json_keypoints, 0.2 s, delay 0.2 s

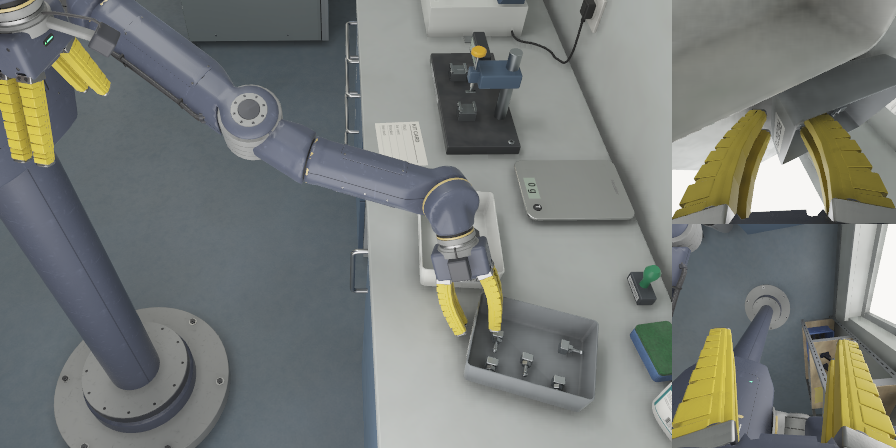R 351 -101 441, 0 0 -100, 19 -98 0, 110. L 906 92 31, 48 -38 -79, 87 30 38, 38. Camera 904 -483 940, -27 58 -77, 91 42 -1
{"right": {"points": [351.2, -101.3, 561.5, 339.0, -37.2, 441.6, 363.2, -165.1, 441.4]}, "left": {"points": [848.5, 137.8, 126.6, 931.2, 101.1, 42.5, 880.2, 83.9, 20.1]}}

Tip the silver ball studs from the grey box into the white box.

{"right": {"points": [351.2, -101.2, 561.5, 339.0, -37.1, 441.6, 363.2, -165.0, 441.4]}, "left": {"points": [848.3, 137.6, 126.5, 914.3, 95.4, 35.1, 896.8, 89.4, 27.4]}}
